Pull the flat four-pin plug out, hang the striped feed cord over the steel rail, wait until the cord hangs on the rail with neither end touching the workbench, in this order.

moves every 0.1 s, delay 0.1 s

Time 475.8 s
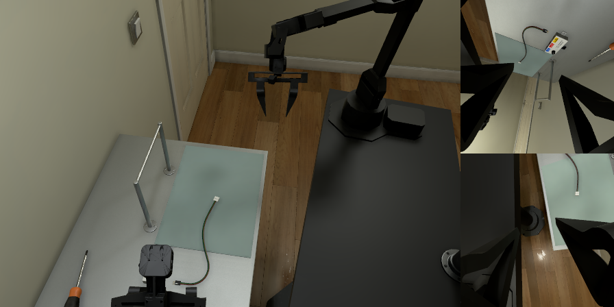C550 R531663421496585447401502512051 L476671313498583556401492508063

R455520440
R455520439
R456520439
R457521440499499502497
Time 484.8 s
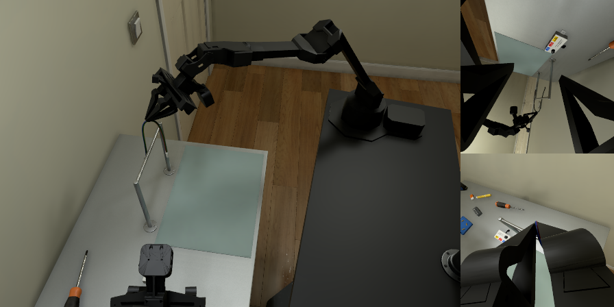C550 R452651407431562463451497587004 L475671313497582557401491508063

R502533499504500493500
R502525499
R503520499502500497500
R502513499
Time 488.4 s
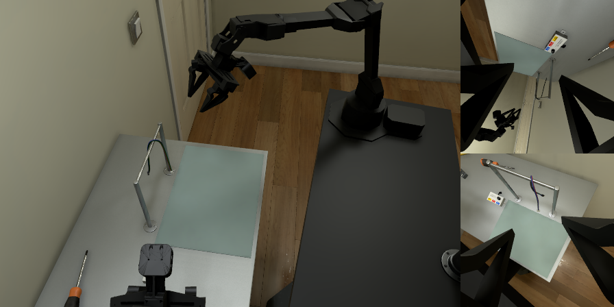C550 R481649423448581473451497587066 L475670313497582557401491508063

hold
hold
R506476504
hold
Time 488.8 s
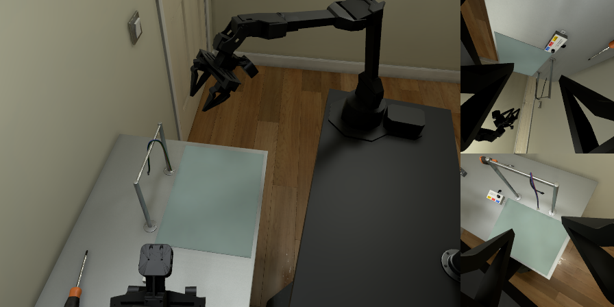C550 R482649423448581473451498587066 L475670313497582557401491508063

hold
hold
hold
hold
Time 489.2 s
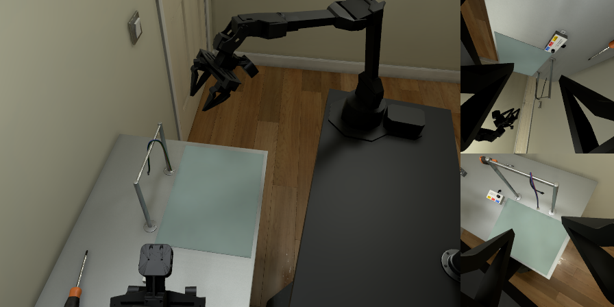C550 R482649423448581473451498587066 L475670313497582557401491508063

hold
hold
hold
hold
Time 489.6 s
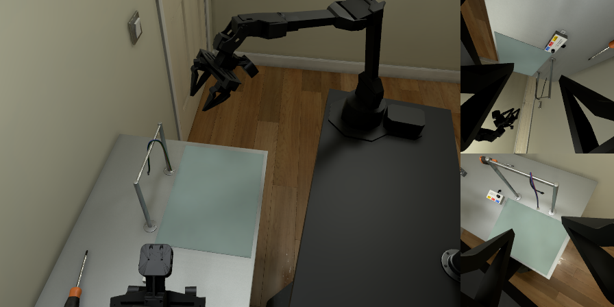C550 R482649423448581473451498587066 L475670313497582557401491508063

hold
hold
hold
hold
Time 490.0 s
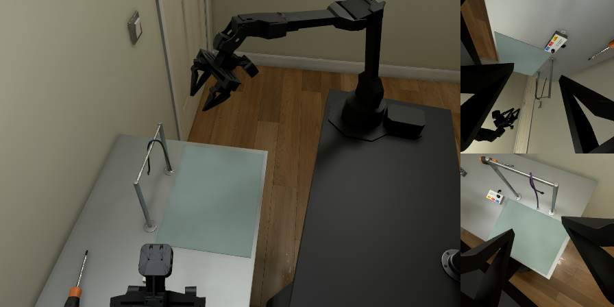C550 R482649423448581473451498587066 L475670313497582557401491508063

hold
hold
hold
hold
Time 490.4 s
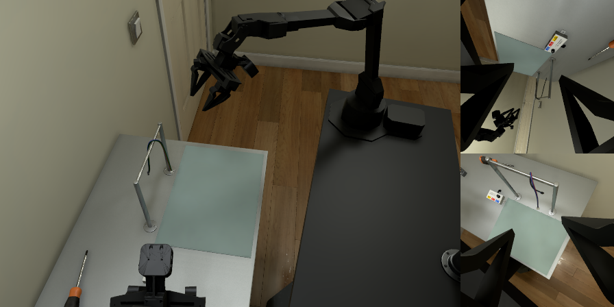C550 R482649423448581473451498587066 L475670313497582557401491508063

hold
hold
hold
hold
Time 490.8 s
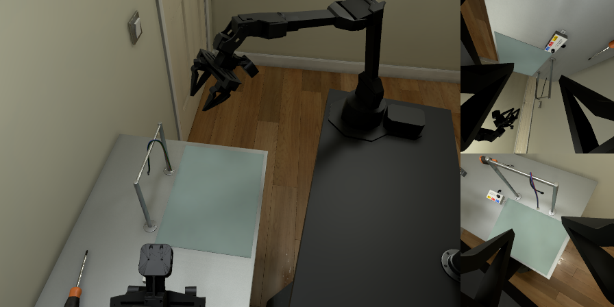C550 R482649423448581473451498587066 L475670313497582557401491508063

hold
hold
hold
hold
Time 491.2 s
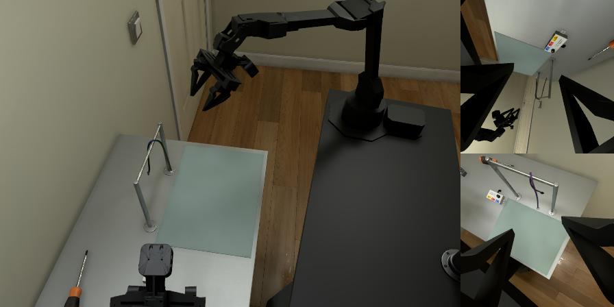C550 R482649423448581473451498587066 L475670313497582557401491508063

hold
hold
hold
hold
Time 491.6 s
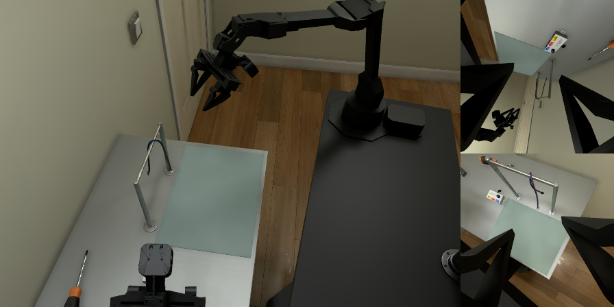C550 R482649423448581473451498587066 L475670313497582557401491508063

hold
hold
hold
hold
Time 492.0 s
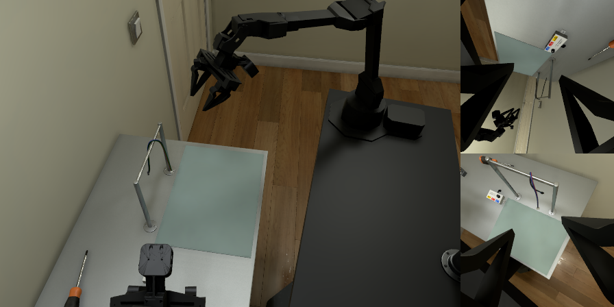C550 R482649423448581473451498587066 L475670313497582557401491508063

done
